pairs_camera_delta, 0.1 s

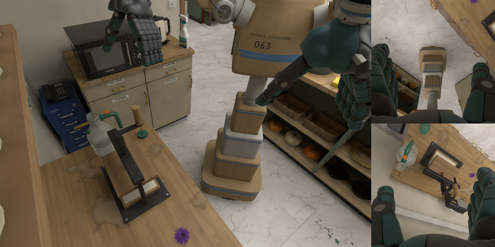R -190 -246 664, -14 85 50, 91 31 -27, 156, tips 0 -96 181, 43 93 184, 14 93 184, -14 93 184, -43 93 184. L 282 -49 454, 0 70 72, -98 -14 13, 156, tips 0 97 180, 43 -93 183, 14 -93 183, -14 -93 183, -43 -93 183. Camera 797, 1 -70 -71

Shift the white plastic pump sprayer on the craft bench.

R: position x=-62 y=-14 z=-16 rotation rx=-5.4 ry=+4.2 rz=+7.1 thumb thumb_x=+0 thumb_y=+0 thumb_z=+0 index index_x=+0 index_y=+0 index_z=+0 middle middle_x=+0 middle_y=+0 middle_z=+0 ring ring_x=+0 ring_y=+0 ring_z=+0 little little_x=+0 little_y=+0 little_z=+0 | L: position x=+0 y=+0 z=+0 rotation rx=+0.1 ry=+0.1 rz=+0.0
